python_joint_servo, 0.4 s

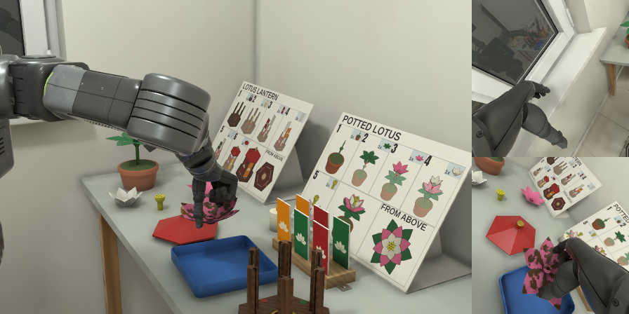R joints 88 135 -116 136 -138 40 -132, 174 -503 107, 0 0 -100, 89 -46 0, 53, tips 15 0 124, 15 92 126, 6 44 66, -10 42 59, -21 40 53. L joints 91 61 -60 126 74 -97 59, 408 236 357, 0 0 -100, -100 0 0, 96, tips 15 12 123, 21 -106 124, 4 -106 125, -13 -107 122, -28 -104 102. Torso joints 333. Camera -967 -557 591, 95 0 -30, 0 -100 0
right.servo_j([1.539, 2.361, -2.022, 2.368, -2.402, 0.703, -2.309])
right.gripper.move(0.053)
right.move_thumb(0.015, 0.000, 0.124)
right.move_index(0.015, 0.092, 0.126)
right.move_middle(0.006, 0.044, 0.066)
right.move_ring(-0.010, 0.042, 0.059)
right.move_little(-0.021, 0.040, 0.053)
left.servo_j([1.587, 1.062, -1.048, 2.195, 1.296, -1.697, 1.037])
left.gripper.move(0.096)
left.move_thumb(0.015, 0.012, 0.123)
left.move_index(0.021, -0.106, 0.124)
left.move_middle(0.004, -0.106, 0.125)
left.move_ring(-0.013, -0.107, 0.122)
left.move_little(-0.028, -0.104, 0.102)
torso.move(0.333)

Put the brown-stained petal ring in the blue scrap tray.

right.servo_j([1.499, 2.456, -2.151, 2.245, -2.412, 0.475, -2.439])
right.gripper.move(0.038)
right.move_thumb(0.015, 0.010, 0.125)
right.move_index(0.015, 0.082, 0.126)
right.move_middle(0.006, 0.044, 0.065)
right.move_ring(-0.010, 0.043, 0.058)
right.move_little(-0.021, 0.041, 0.052)
left.servo_j([1.586, 1.060, -1.049, 2.193, 1.293, -1.696, 1.035])
